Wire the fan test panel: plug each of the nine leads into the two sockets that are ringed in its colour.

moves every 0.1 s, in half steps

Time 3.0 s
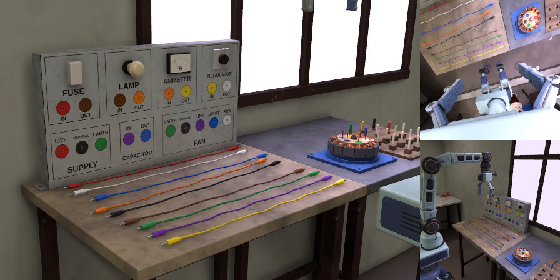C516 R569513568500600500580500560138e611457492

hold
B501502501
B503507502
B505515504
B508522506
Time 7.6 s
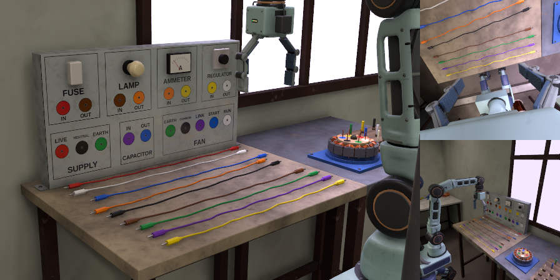C516 R534556555500600500576500565138e579500481

R487506500503498503460
R474514496509494508460
R455528489514488512460
R438538481518486518460
R429544472521484521460
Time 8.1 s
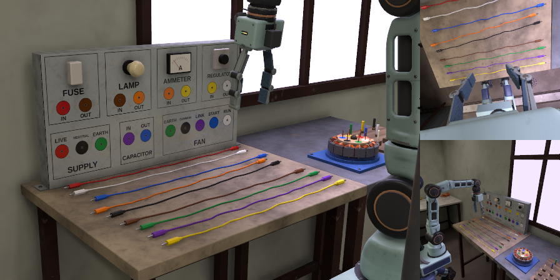C516 R522563552489599511570500571079e583499477

R427546466522482523460
R428548461520482525460
R428550461519482528467e544500478
R429550465519482528500
R427548472518482526500
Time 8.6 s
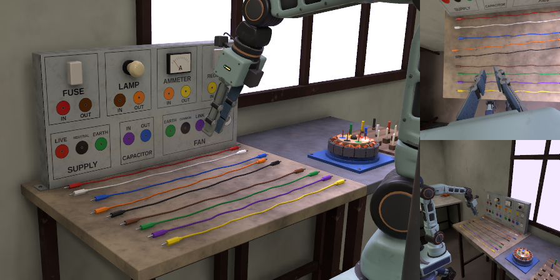C516 R502576543465590525557499582024e593499469

R424546483516482526500
R422544492515482529500
R421542509513482529500
R422538524512484526500
R425532544511488522500
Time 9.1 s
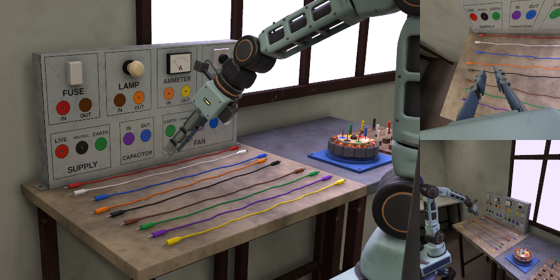C516 R481588544441575528543500590024e587499473

R428526558509492516500
R442518555505496509500
R457512544
R475504528
R486502515
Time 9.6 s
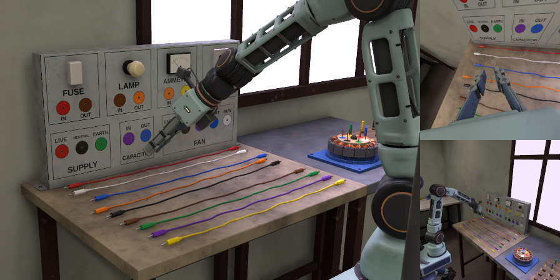C516 R469592556436571529541500591024e571501481

R494500506
hold
hold
hold
hold
R489500503500494500500
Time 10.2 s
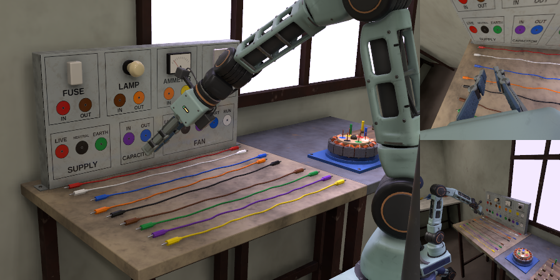C516 R468592556435571528540500592024e570502481

R474502510500488500500
R453504518500480500500
R437506521501472502500
R427508522501468502500
R425510523501466502500
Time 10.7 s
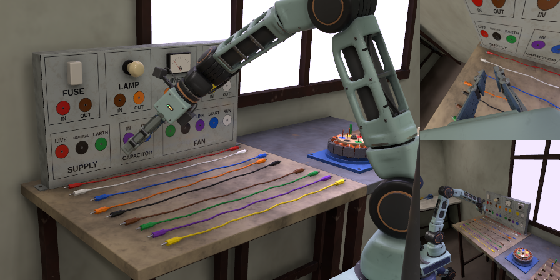C516 R455593561431571515521500598024e558507491

R425516521501464502500
R425522521501464502500
R426528518501466502500
R428532518501466502500
R430536517501466502500
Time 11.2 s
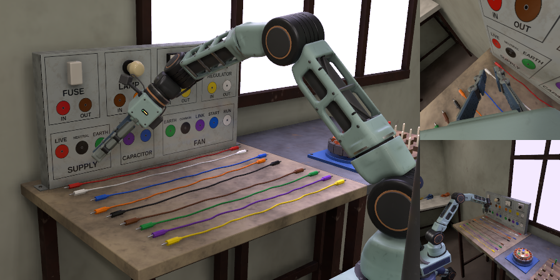C516 R435600566430571491487500599024e540524509

R431538515501466502500
R447534510501474502500
R462526505501484502500
R477514501
R489510499501498502500
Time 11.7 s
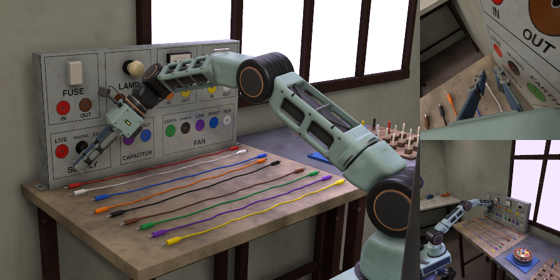C516 R422609568434571477467500594024e529544522

R498504499
hold
hold
hold
hold
R497508503
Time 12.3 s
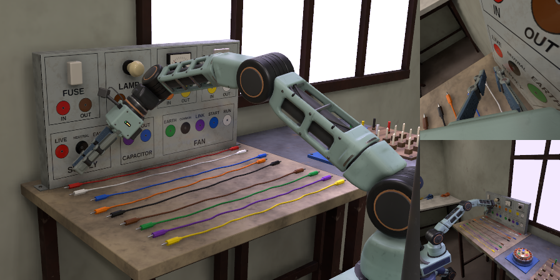C516 R422609568433571477467499594024e529545522

R494518508
R488532516498498501500
R484542524
R489544518
R495532506
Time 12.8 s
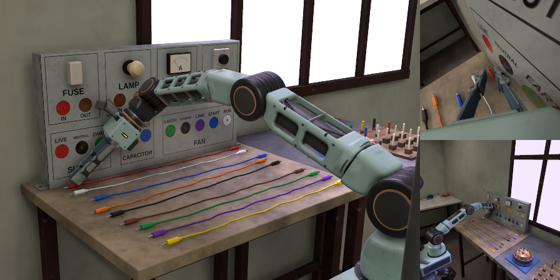C516 R420617572434571475465500594024e526555527

R498518501
R498514501
hold
hold
hold
R500500500500500500476
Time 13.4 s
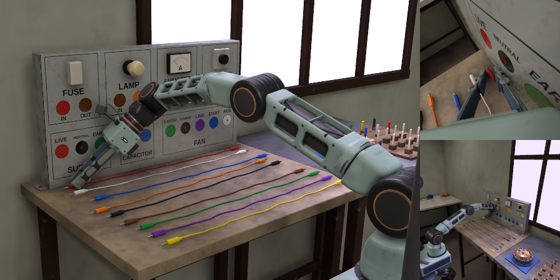C516 R419620572433570475466500594024e526556527

hold
hold
hold
hold
hold
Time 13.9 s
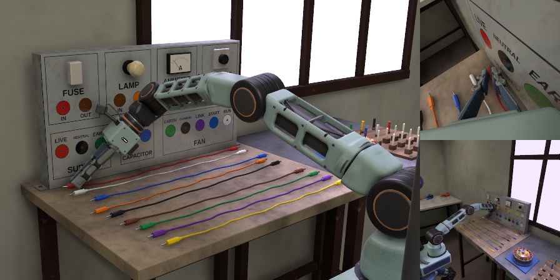C516 R419620572433570475466500594011e526556527

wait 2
R500494500
R502488499
R506476494500504500500
R514468485500508500500e510442470
R527458467500514500500
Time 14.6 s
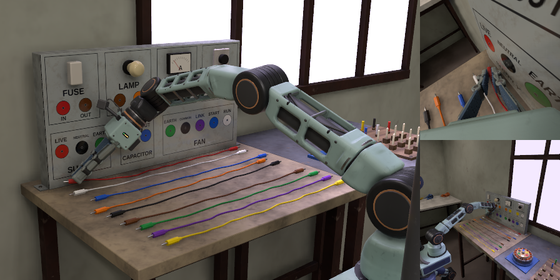C516 R421616571432570477468500595011e528549524

R540454452500522500500
R546448446499528498500
R548448446499532496500
R542448452499534498500
R532444461499534498500
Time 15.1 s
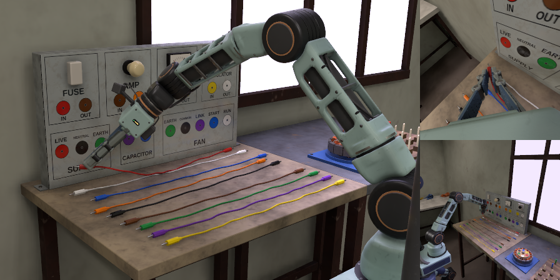C516 R432601558428569497495500600011e541520503

R521444473499534498500
R512446478499534498500
R507446483499536498500
R503444489500536500500
R498444492500534500500
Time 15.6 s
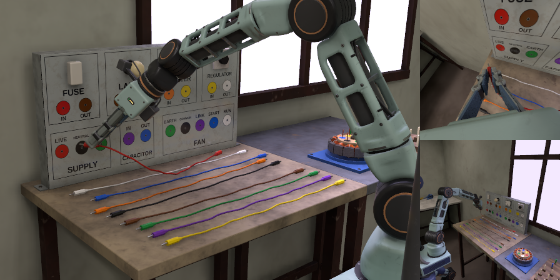C516 R435586552431570520528500596011e549509485

R493444496500534500500
R486446502500536500500e475506439
R483446507500538500500
R473450514500538500500
R464456526500536500500
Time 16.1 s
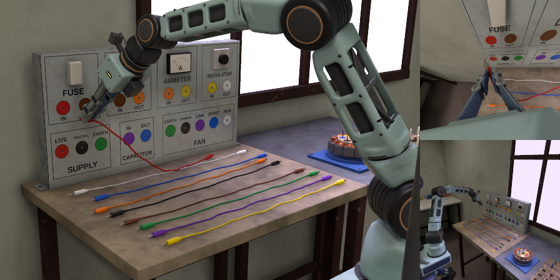C516 R432572552440570540555500584011e542512470

R457474536500536500500
R456494541501536502500
R459510538501526504500
R468518533501512502500
R482514524
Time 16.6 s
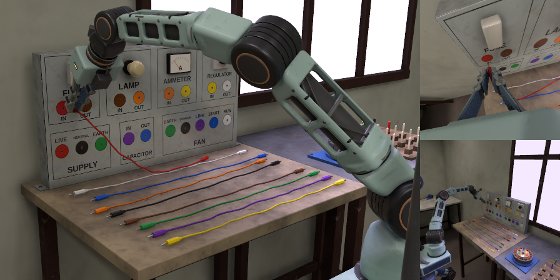C516 R421569562454569555577500564011e523527471

R491508513
R497502503
hold
hold
hold
R500500500
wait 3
R496500501502500501500
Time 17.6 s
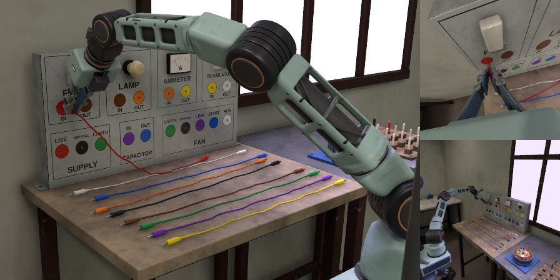C516 R420570564454569555576500564011e522528472

R493498504
R492500507
R494500508
R494500508
R494498508
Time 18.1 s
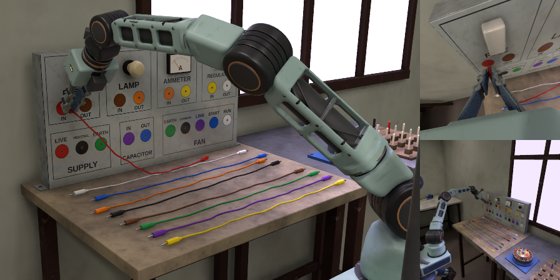C516 R418570566453569556576500564011e521529474

R492500509
R492500509
R489500512
R488500514
R490500514
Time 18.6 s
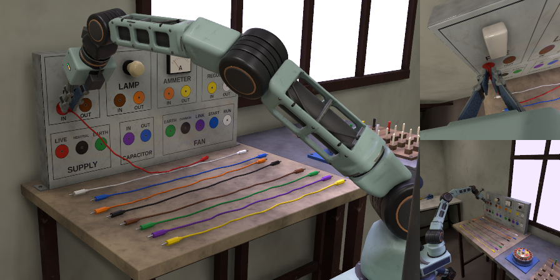C516 R417570567454570555577500564011e519532477

R486500517
R484500517
R483500520
R482502522
R483500520
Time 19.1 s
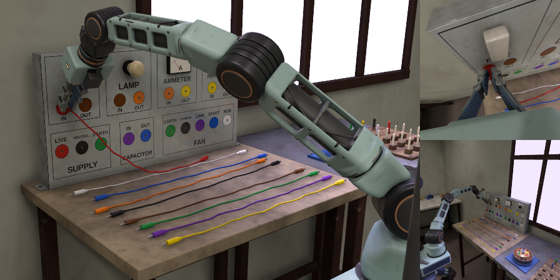C516 R416570568455571554577500564011e518534480

R484500522
hold
hold
hold
R494502508
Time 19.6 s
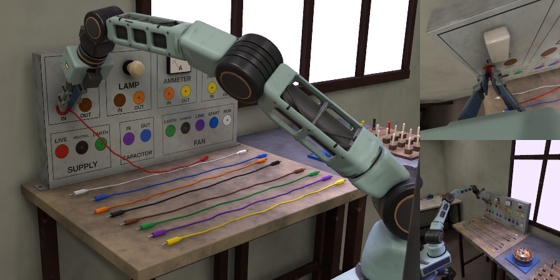C516 R415570568454571554576500564011e517534480

R502502499
R503502497
hold
hold
R504502499500500500513
hold
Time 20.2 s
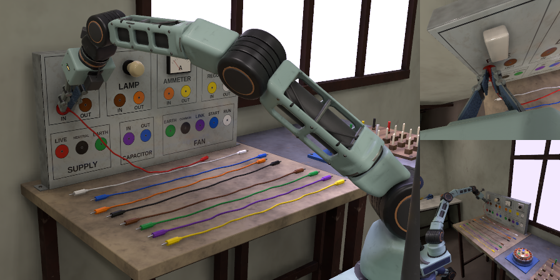C516 R415570568453568556576500565011e519532477

hold
hold
R499498498
R501496498
R505490494
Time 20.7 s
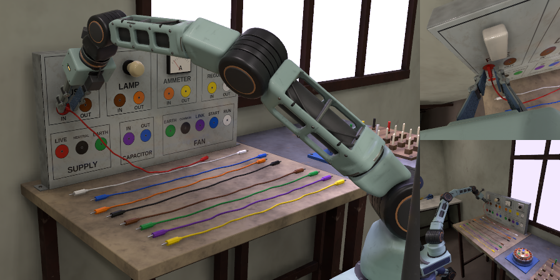C516 R416570568453568556576500565024e519531477

R514480483
R523472478499502498500
R545474497499510498500e517482474
R565484522498520501500
R579492539498526501500
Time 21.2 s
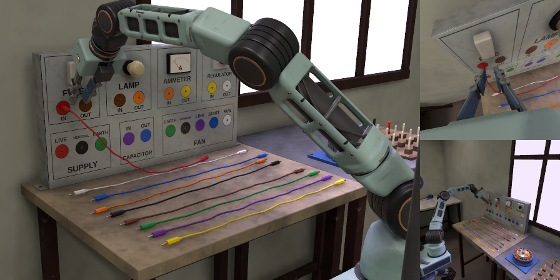C516 R423565566456569558579500561024e524526471

R586496549499530498500
R590504556499532498500
R589508559499532498500
R585514558499532498500
R583522558499534498500e482516503
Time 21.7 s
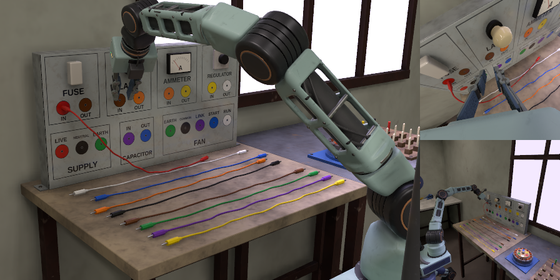C516 R449565581476569568594500534024e526524469

R581528561499536498500e475524508
R577534562499534498500e474526516
R572542564499534498500
R569548563500534500500
R562554560500532500500
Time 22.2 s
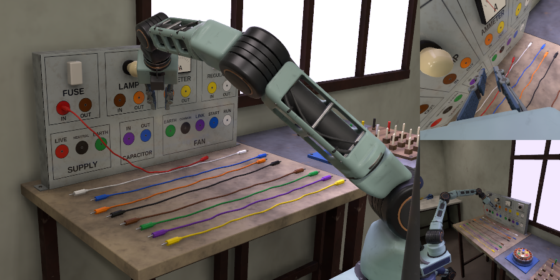C516 R470575598499570572600500502024e519531474

R560558561500532500500
R559562562498532501500
R556564560498532499500
R556564560499532498500
R553566557500532500500
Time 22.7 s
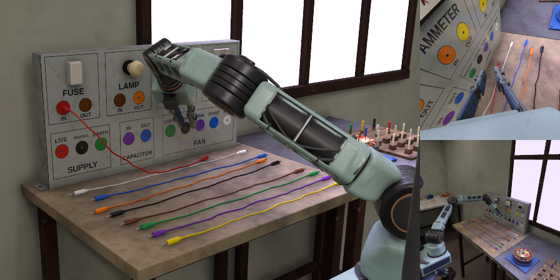C516 R486592615521571568596499472024e512545489

R550566556501532502500
R544564554500530500500
R532554543500524500500
R519540530500518500500
R508522514
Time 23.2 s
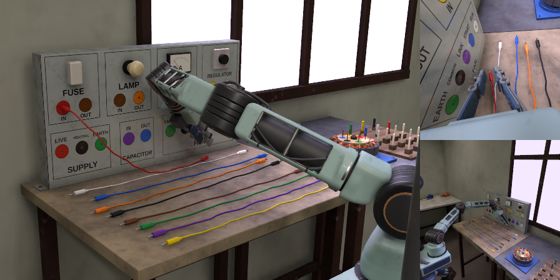C516 R496608627537571560586499449024e511560506

R502512508
hold
hold
hold
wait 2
R498510501
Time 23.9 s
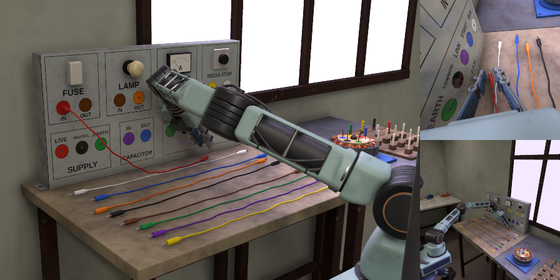C516 R497609628537571560586499448024e511561507

R496522501
R492534502501498502500e491522497
R492538500e490522495
R496534499
R498526501
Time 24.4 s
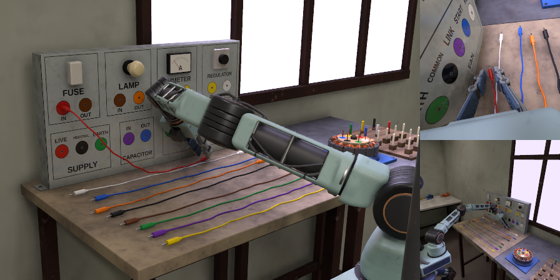C516 R495617628536571561586500449024e509565507

R498518501
R498510501
hold
hold
hold
R500508500500500500476
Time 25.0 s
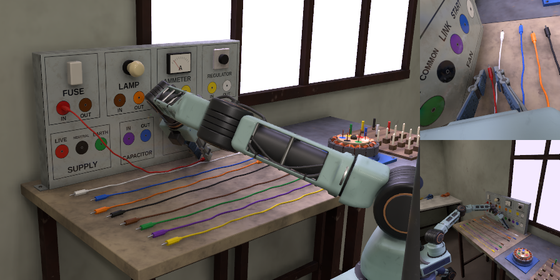C516 R495619628536571561586500449024e509566507

hold
hold
hold
hold
hold
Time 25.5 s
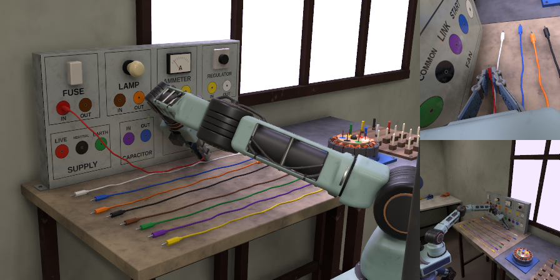C516 R496619628537570561586500449011e509566507

hold
hold
R496500501
R494492500499498502500
R491478492499494502500
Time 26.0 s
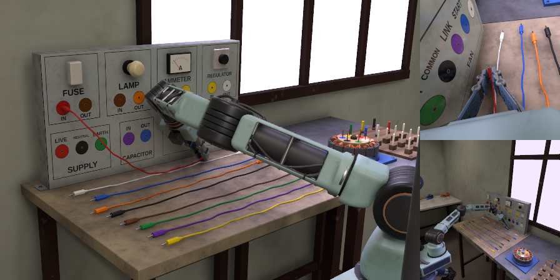C516 R495618628535571561587500450011e509566507

R486460481501488504500
R469446461504478505500
R456442444504470507500
R449442434504468507500
R448442432502466508500
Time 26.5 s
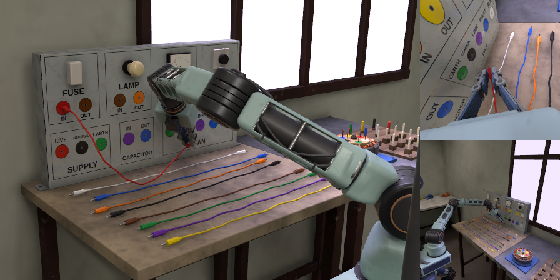C516 R484603615515570570596507473011e509549488

R445444431502464508500
R447448430500464508500
R444456427501466510500e545432442
R441460424501466510500e549436447
R440468420500464508500e554440458
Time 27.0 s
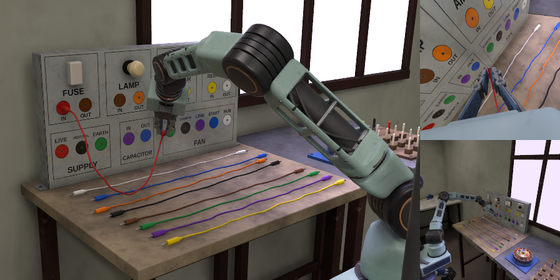C516 R469590595485569571599516506011e521529471

R439472418499464509500e560442471
R439474416497464509500e563444481
R439474416497464509500e563448493
R437474417497464509500e561454502
R437474417497464509500e558460512
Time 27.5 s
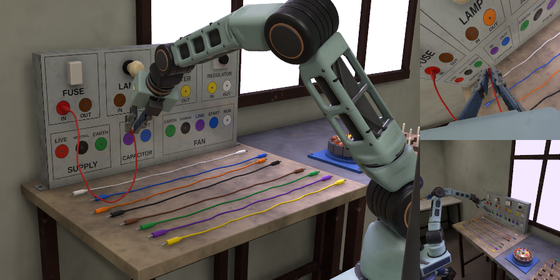C516 R452583572456567560589524538011e537515466

R438474419497462509500e554464521
R438474421497464509500
R438478427494466508500
R440488439494470506500
R441518478497482503500
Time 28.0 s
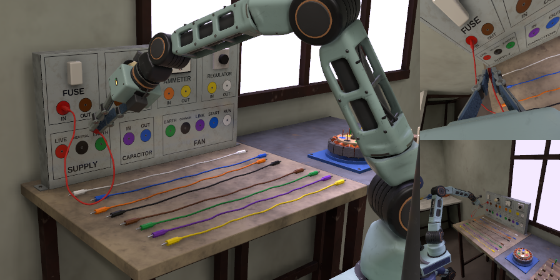C516 R435579554437566541572531562011e547509472

R439548519499494502500
R434568539
R439566541
R450554534
R463540524
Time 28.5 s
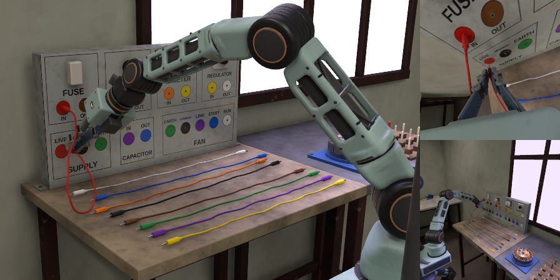C516 R419595563436566540571532562011e531520482

R479524515
R490512507
R497504503
hold
hold
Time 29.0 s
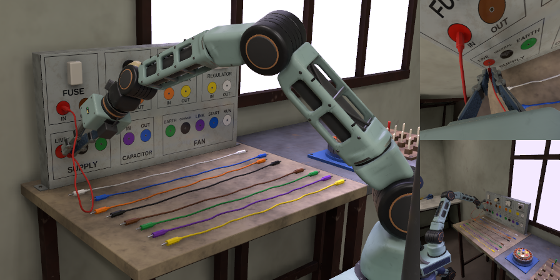C516 R417597564436565540571532562011e528523484

hold
hold
hold
hold
hold
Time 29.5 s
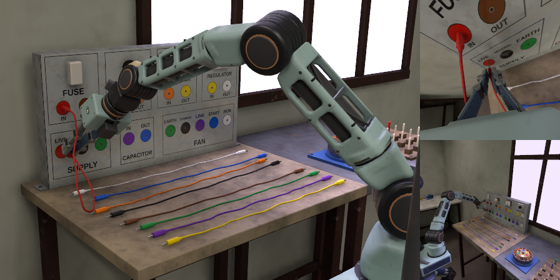C516 R417597564436565540571532562011e528523484

hold
hold
R499500502500498500500
R499502504502496499500
R498504507
R496502507501498502500
